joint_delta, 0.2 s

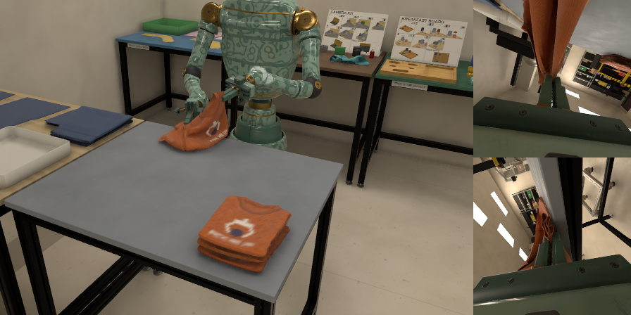R joints 32 13 -44 80 -39 -28 -7, 649 -67 14, 95 27 -16, -17 2 -98, 4. L joints 43 21 -38 98 7 -46 -120, 681 115 168, 95 -26 -17, 24 96 -13, 4. Torso joints 281. Base. Camera 2030 778 686, -81 -36 -45, -42 91 3

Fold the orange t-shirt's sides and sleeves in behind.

R507508491512532485486499 L496504508504508495508496 B500500500
